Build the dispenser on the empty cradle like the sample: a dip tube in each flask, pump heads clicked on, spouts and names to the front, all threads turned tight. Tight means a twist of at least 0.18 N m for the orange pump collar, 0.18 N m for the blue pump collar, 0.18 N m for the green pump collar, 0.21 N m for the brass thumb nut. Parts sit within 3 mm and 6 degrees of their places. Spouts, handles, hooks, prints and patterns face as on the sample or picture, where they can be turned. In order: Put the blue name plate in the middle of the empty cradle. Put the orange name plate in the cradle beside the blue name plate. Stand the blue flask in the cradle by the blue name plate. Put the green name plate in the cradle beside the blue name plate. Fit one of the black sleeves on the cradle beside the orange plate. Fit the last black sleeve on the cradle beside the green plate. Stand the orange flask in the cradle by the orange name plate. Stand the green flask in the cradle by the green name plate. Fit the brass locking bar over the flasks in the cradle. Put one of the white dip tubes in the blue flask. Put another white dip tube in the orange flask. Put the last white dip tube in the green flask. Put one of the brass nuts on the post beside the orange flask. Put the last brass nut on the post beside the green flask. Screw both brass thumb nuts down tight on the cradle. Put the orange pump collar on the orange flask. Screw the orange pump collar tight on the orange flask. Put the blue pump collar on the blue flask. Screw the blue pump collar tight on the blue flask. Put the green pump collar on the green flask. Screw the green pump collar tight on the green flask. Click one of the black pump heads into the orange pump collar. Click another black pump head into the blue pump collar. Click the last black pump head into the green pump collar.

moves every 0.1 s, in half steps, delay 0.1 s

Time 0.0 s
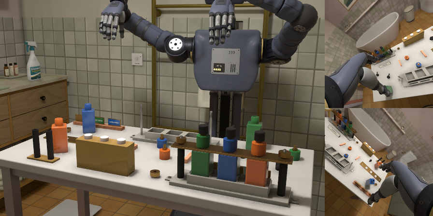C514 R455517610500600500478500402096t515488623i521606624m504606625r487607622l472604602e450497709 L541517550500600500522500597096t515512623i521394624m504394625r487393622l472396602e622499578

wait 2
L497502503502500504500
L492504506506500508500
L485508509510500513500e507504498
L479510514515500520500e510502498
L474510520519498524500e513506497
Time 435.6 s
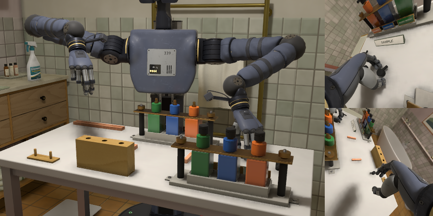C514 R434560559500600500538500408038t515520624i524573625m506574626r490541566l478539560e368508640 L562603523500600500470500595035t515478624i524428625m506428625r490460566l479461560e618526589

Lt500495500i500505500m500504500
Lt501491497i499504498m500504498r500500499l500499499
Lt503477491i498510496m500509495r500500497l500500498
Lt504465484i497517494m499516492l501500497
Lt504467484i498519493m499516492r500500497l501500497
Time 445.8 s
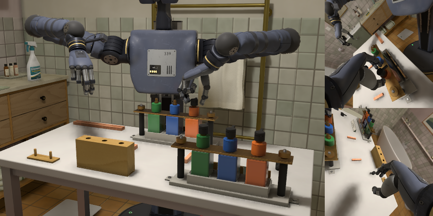C514 R434560559500600500538500408038t515520624i524573625m506574626r490541566l478539560e368508640 L525567551499600501589502454038t515480624i524427625m506426625r490460566l478461559e610519582

hold
L501500498
hold
hold
hold
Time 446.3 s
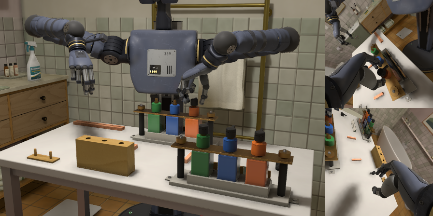C514 R434560559500600500538500408038t515520624i524573625m506574626r490541566l478539560e368508640 L525567551500600500589500454038t515480624i524427625m506426625r490460566l478461560e609519582

L500502500
hold
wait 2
Lt500493500i500508500m500508500
Lt500489500i500512500m500511500
Li500512500m500512500
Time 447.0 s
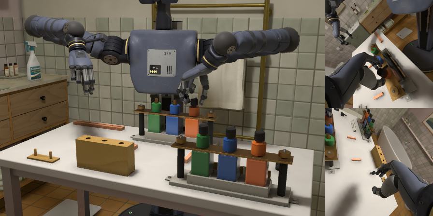C514 R434560559500600500538500408038t515520624i524573625m506574626r490541566l478539560e368508640 L525567551500600500589500454031t515477624i524431626m506430625r490460566l478461560e609519581

Lt500492500i500506500m500505500
Lt500502500i499502499m500499500
Lt501492497i498506497m500503498r500500499l501500499
Lt502481493i498512496m499508496r500500497l501500497
Lt503473490i498514495m499512495
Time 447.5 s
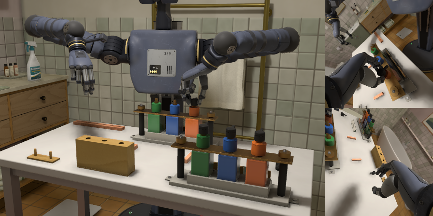C514 R434560559500600500538500408038t515520624i524573625m506574626r490541566l478539560e368508640 L525567551500600500589500454018t515471624i524437625m506438624r490460565l479461559e609519581

L500498500500504500500t503475491i498514495r500500497
L500500500500510500500t503479493i498514496m500508497r500500497l501499497
L499500502500514500500t502484495i498512497m500505498
L499500502500516500500r500500497
L500502500500516500500t502482494i498512496r500500497l500500498
